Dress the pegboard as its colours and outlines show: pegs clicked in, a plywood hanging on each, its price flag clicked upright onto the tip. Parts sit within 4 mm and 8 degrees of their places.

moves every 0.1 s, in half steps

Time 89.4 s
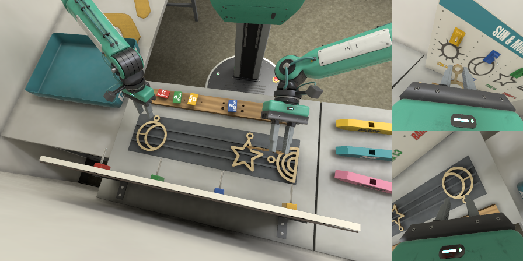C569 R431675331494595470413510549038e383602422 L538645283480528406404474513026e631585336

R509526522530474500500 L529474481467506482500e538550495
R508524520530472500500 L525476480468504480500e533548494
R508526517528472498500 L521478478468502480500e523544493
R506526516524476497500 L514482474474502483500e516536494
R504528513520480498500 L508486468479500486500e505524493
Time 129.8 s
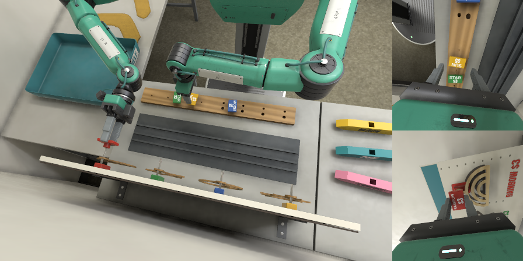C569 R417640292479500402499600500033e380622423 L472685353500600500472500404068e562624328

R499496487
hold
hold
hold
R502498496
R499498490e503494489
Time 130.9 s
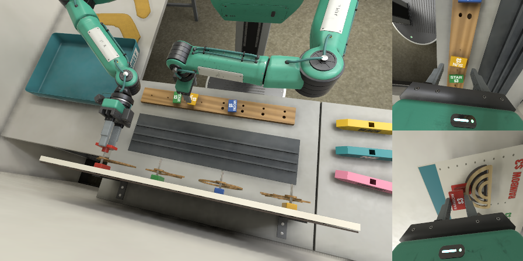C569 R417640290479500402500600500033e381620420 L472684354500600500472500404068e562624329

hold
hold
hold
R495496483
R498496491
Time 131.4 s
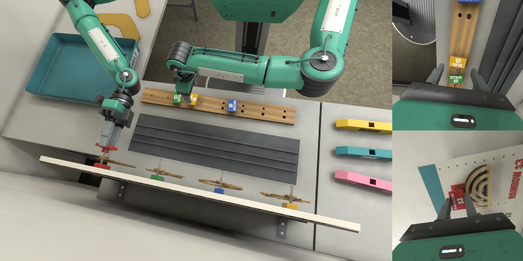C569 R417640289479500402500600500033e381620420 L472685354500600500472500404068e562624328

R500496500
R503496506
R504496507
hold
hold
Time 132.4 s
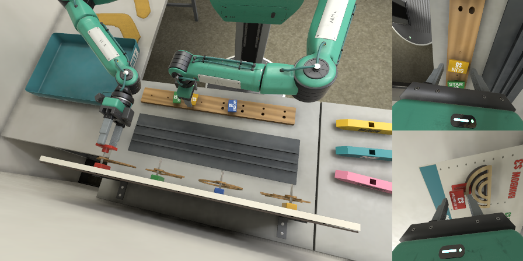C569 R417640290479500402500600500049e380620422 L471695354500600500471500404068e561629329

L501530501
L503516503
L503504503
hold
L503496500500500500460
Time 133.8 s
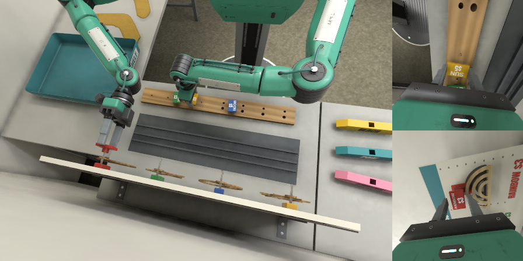C569 R417640290479500402500600500049e380620422 L472698354500600500471500404051e560632329

R507498526 L504476499497498500500e497482500
R513500550504500499500 L507454496493496501500e504464496
R520506560517500498500 L513448491486486505500
R524512556531500496519 L521456484478478506500
R529516552536500494500 L528462474477474507500
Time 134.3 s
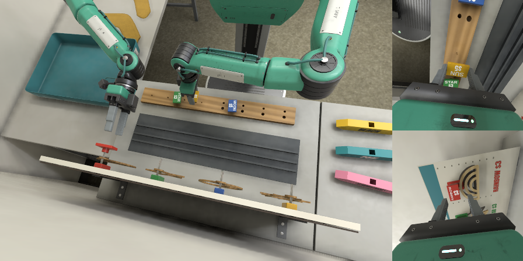C569 R421642303479516403502599516061e379619429 L474688351498599488483488402051e563623328

R532524552538500495500e498472518 L531466472476472509500
R533528557540498493500e501472516 L534466469475472512500
R536528560540498493500e499474514 L538464465475472512500
R538532563540500493500 L544464462474472513500
R541534563540500493500 L548460461475474514500
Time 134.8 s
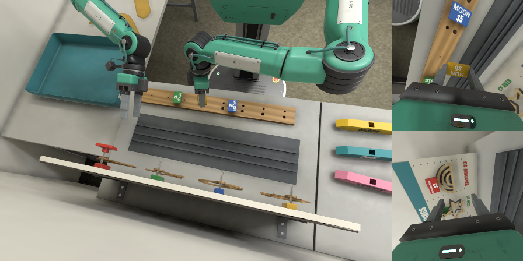C569 R429649316481546413507588546068e378613434 L483680343493594467508468406051e571613326

R544534563540498493500 L551460458477474516500
R544536563538498495500 L553460454477474516500
R544538563538498495500 L554460453477476519500
R544538563540498493500e507478480 L557460453477476519500
R543538561540498493500 L560460450476476522500
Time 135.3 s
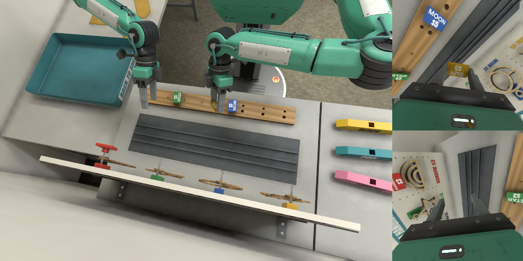C569 R441660335487577438510563577068e379609431 L498669329488582444538451421051e587606324

R541538560540498493500 L562460449476478522500
R541538557540498493500 L563458448478478523500e569486502
R539536554539498492500 L563458448478478523500e571488503
R536538551539498492500 L562460446478480526500e575494505
R533538548540498493500 L562460446478482526500e575498508
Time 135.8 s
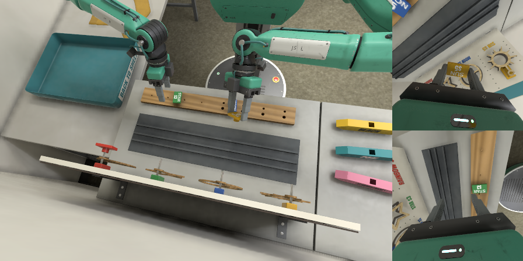C569 R450671349494595469512531594068e382606424 L514658315484565426563449441051e606603324

R529536541540498493500 L560460447478482526500
R525534537537498493500 L560462447479482527500
R520534531534498493500 L559464449477484529500
R514536525529498493500 L557464450477486529500
R509538513516500496500e507506475 L555464450479488530500e571520519
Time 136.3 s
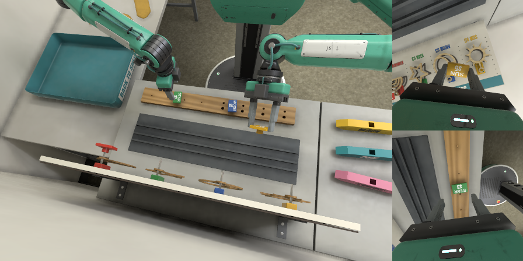C569 R455680356500600497511503599068e384606415 L528650302482547413581457460051e626606327

R503534506506500500500 L550466451477488532500e567522517
R501518501 L546470455477490532500e559526517
R501506501500500500500 L544472457479490533500e553530516
L540472458479492533500e547532516
L536474462479494533500e542532516
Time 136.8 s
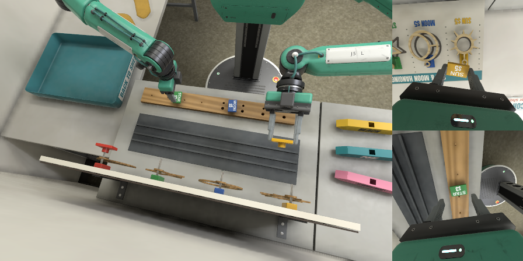C569 R456685357500600500511500599068e385607413 L540641288479521404595479475051e642613332

L530476465480496532500
L524478464480496532500
L517482463482498528500
L512488459485500522500
L502492460492500512500e499510499
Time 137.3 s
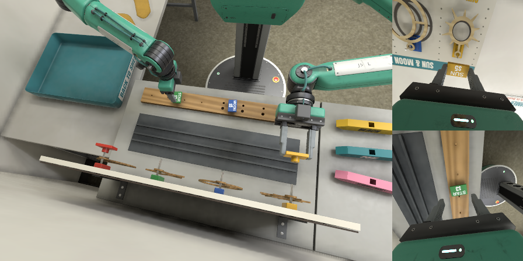C569 R456684357500600500511500599068e385607413 L545637277479501402598500479051e648621335

L496494466e486498494
L495496483
hold
hold
L501498501
hold
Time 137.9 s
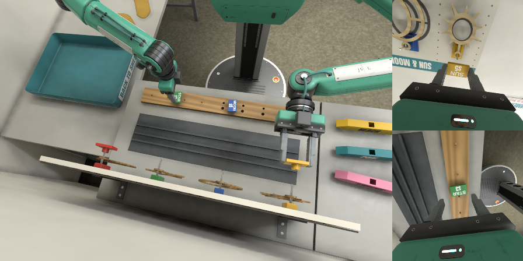C569 R456684357500600500511500599068e385607413 L544637274479501402598500479051e647621334

hold
hold
L503498503499500501500
hold
R500500503
hold
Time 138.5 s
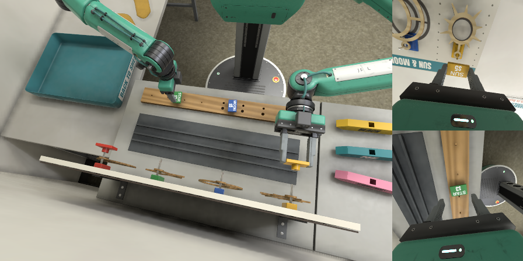C569 R456685357500600500511500599068e385607413 L544637274479500402598500479051e647621334

hold
hold
L496506493
L492512480499500499500
L491512476
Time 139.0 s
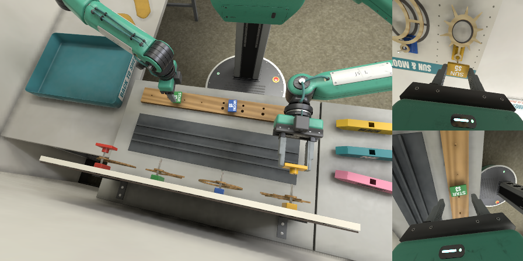C569 R456685357500600500511500599068e385607413 L543638272479500402598500479051e646622333

L494504476
R501498501 L495498480
L497498481e490494495
L498498480
L498498483
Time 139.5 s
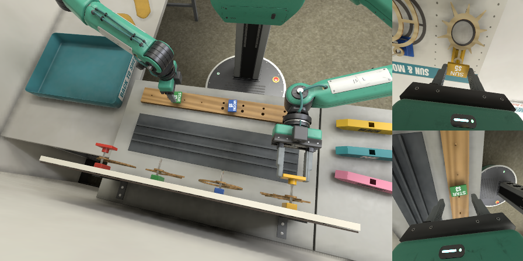C569 R455685357500600500511500599068e385607413 L542639265479500402598500479051e644622332

L499498490
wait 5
L500498503
hold
hold
L499498496
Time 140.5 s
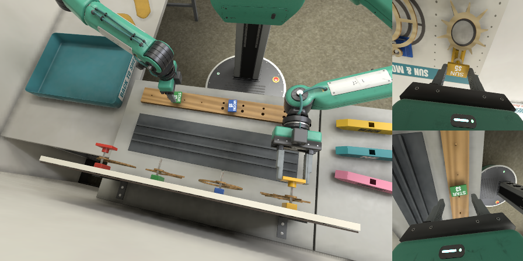C569 R456685357500600500511500599068e385607413 L541639264479500402598500479051e643622332

L499498490
L496498487
L498498486
L497498479
L497498473
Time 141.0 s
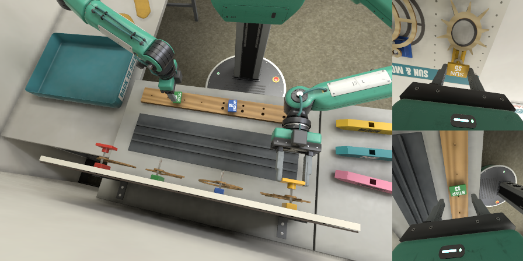C569 R456684358500600500511500599068e385607413 L541639262479500402598500479051e642622332

L497498473500498500500
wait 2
L498500474500500500500
hold
L497500476
L498500483
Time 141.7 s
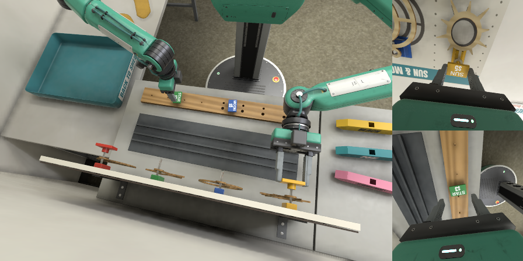C569 R456684358500600500511500599068e385607413 L541639262479500402598499479051e642623331

L500500492e500492500
L503500500
L503500506
L501500507
hold
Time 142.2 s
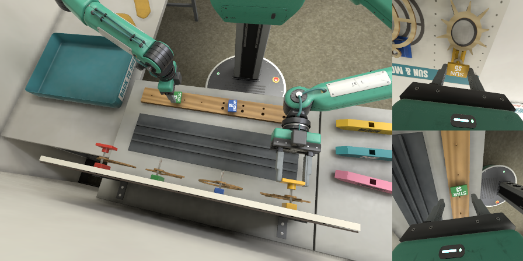C569 R455685357500600500512500599068e385607413 L541639262479499402598499479051e642622331

hold
hold
R498518507 L501500507500500500516
R497538511
R498548510 L503498506
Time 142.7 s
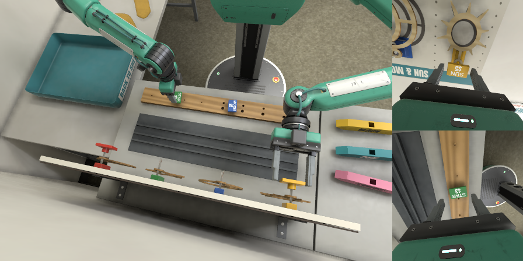C569 R455689358500600500511500599068e384609413 L541640263479500402598499479067e643622332

R500546506
R500540503
R501530501
R501516501
hold
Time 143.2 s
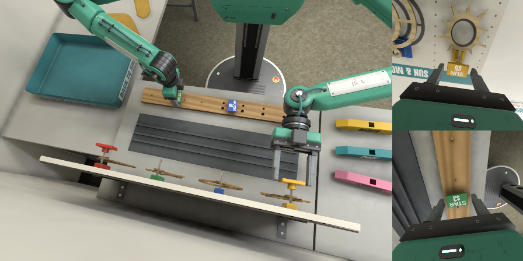C569 R455698358500600500511500599068e384613412 L541639263479500402598499479067e643622332

hold
R501498501500500500460
R501498501500500500460
R501498501500500500460
R500498503500500500490
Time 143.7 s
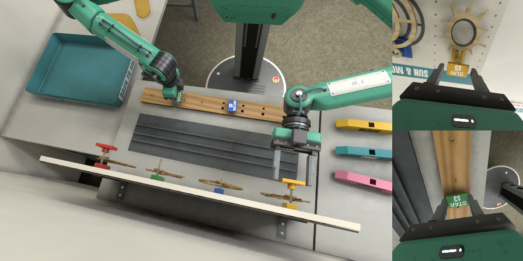C569 R455698358500600500512500599051e384613412 L541639263479500402598499479067e643622332

R500498503500500500490
R501498501500500500490
hold
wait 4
R501476501497502500500 L506498527503500500500
R501454499493506501500e500478511 L509500551507500499500e513494505
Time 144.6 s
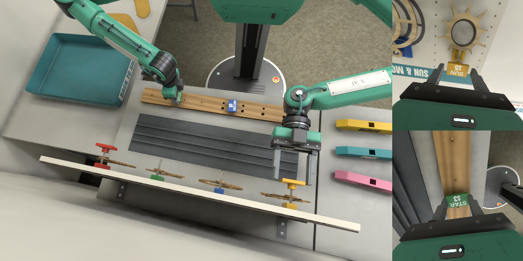C569 R455698358500600500512500599051e384613412 L541639263479500402598499479067e643622332

R503450494486514502500 L504506564517500498500e507484505
R503458486479522503500 L497514562529500496483
R504464480474528502500 L489522562538500495500
R502466476473528500500 L482524563540500493500
R502466476473528500500 L477528567538500495500e474480489
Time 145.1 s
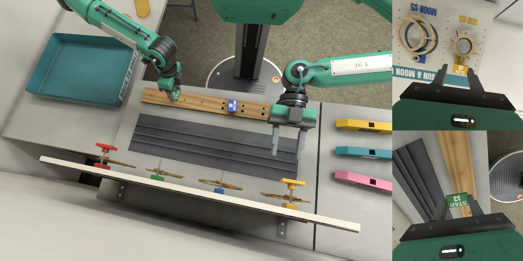C569 R455687355497599483529517594051e383609416 L540643280480523405598501479050e643618332

R504464475473528500500 L474528570538498495500e467482484
R507462472473526497500 L471530575538498495500e460486483
R507462469472526496500 L468534578540498493500e453490481
R507462466471526494500 L468536578540498493500e453498481
R507458464469524493500 L465536581538498495500e447500481
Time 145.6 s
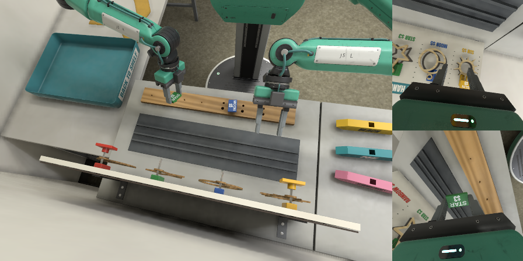C569 R456676346491590458553540575051e384607416 L532653301484559421598502481050e632614328

R507458464471524492500 L464540582538498495500e444506481
R507458464471524492500 L462540580540498493500e440510482
R509460462469524490500 L464538576540498493500e444516483
R510460461471522489500 L466538575540498493500e448522485
R510458458469522487500 L467540574540498493500e448524488
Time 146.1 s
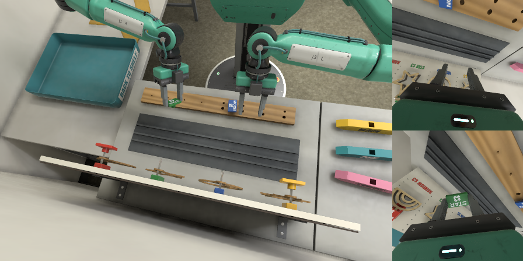C569 R458666335487577438571551548051e385607413 L522663321489584447599503484050e617617323

R509460457469520487500 L469540569540498493500e448528491
R509460459468520486500 L472538564538498495500e458534492
R509460459470518484500 L475538558538498495500e461536495
R509460459470518484500 L479536554540498493500
R508460458468516483500 L482534546537498493500
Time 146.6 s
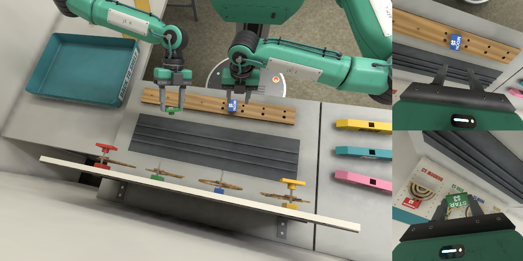C569 R460656323483559421585550519051e387608407 L514674338496598480599501487050e605625322

R509462459468514483500 L487536536533498494500
R509464459468514483500 L490536528529498496500
R507464461467512482500 L496536517517500498500
R507466461468510480500e511518479 L503534506
R507468464468510480500e508520479 L504522502500500500500
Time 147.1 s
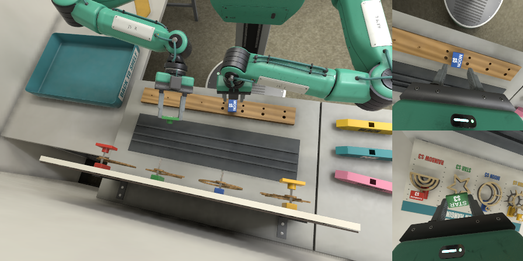C569 R461647312481538409593536495051e389613402 L512684344500600500599500488050e602634322

R507470466468510480500e511522476
R504472466467508479500e507528480
R504474469467506479500e508530482 L501498501
R503478470467504479500e509532483
R503480470468502480500
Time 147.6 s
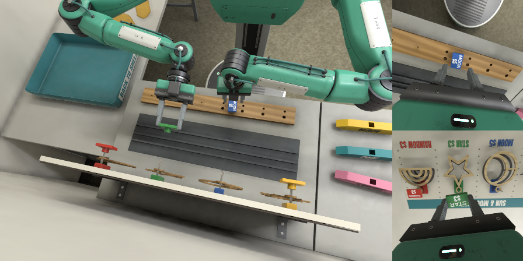C569 R462640302479514403597514481051e391620397 L512685343500600500599500489050e602635322

R499480466472502482500
R499486463479500486500
R496492463488500492500
R494496467e508502488
R498496480e506498489
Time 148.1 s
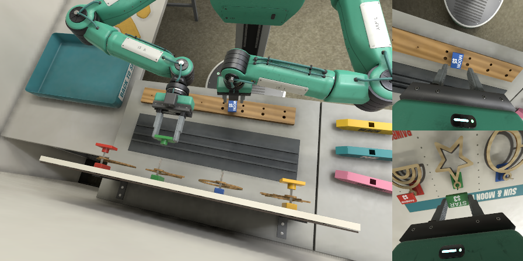C569 R461638292479500402598500479051e393625393 L512685343500600500599500489050e602635322

Re506498495
hold
hold
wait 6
L503498500
hold
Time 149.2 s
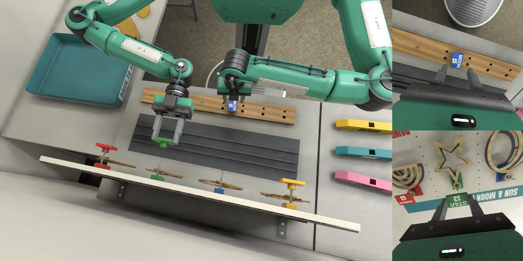C569 R461638291479500402598500479051e393624393 L512685343500600500599500489050e602635322

hold
hold
R500504492
R498510480
R497510476499500501500
R497504476
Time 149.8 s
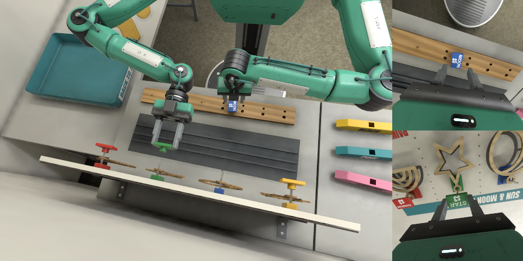C569 R460639288479500402598500479051e394626392 L512685343500600500599500489050e602635322

R497498479e508498488
R498496480e508494490
R499498482
R498498483
R499496490
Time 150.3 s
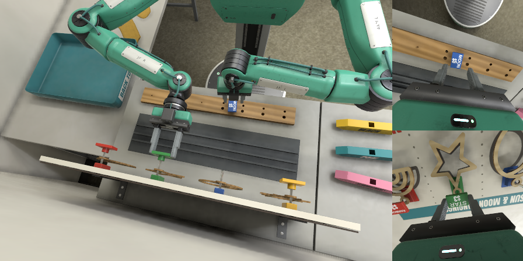C569 R459640282479500402598500479051e396625390 L512685343500600500599500489050e602635322

hold
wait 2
R501498501
R501498499
R499498493
R499498487
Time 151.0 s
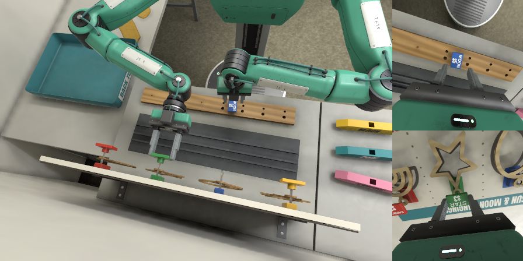C569 R458640281479500402598500479051e396625389 L512685343500600500599500489050e602635322

R499498484
R497498479
R494498473
R494498470
hold
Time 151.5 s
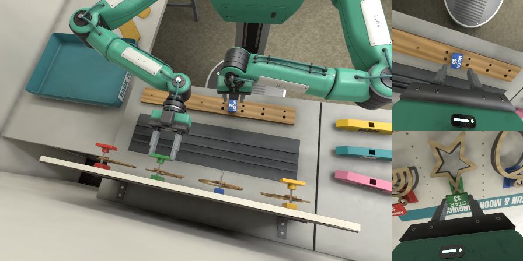C569 R458640281479500402598500479051e397626389 L512684344500600499599500489050e602635322

hold
R497498481e503494494
R498498491
R500498500
R503498506
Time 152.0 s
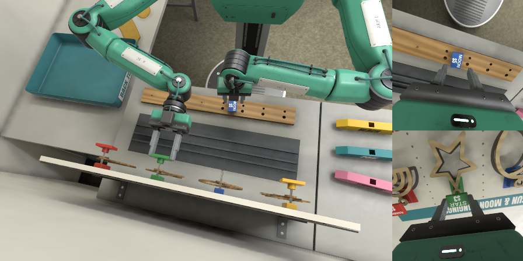C569 R458640281479500402598500479051e396625389 L512685343500600500599500489050e602635322

R504498507
hold
hold
R504496507500500500516 L500518506
L497540508
